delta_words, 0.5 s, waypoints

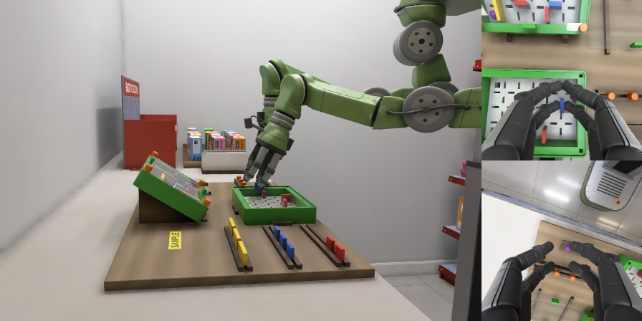R 99 162 1223, 0 100 0, 48 0 -88, 23, tips 18 -20 147, 18 19 146, -18 19 147, -18 -19 147. L 38 194 992, -42 90 -7, -15 0 99, 0, tips 18 7 146, 18 -6 146, -18 -9 147, -18 11 147. Base. Camera 277, 0 15 99, 100 -2 0

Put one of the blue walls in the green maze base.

R right 0 open 1t500500500i500500500m500501499r500499499 L down 4 tipaway 0t500498499i500502499m500506498r500495498 B500500500
